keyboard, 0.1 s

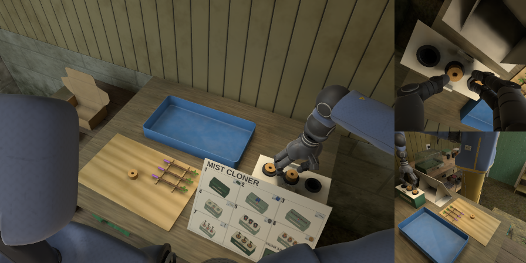R 328 870 617, -8 99 10, -99 -7 -9, 47, tips 0 -35 176, 15 34 178, -15 34 178. Base. Camera 1068, -1 74 68, 100 1 0

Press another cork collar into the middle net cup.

> a6 f1 j2 x1
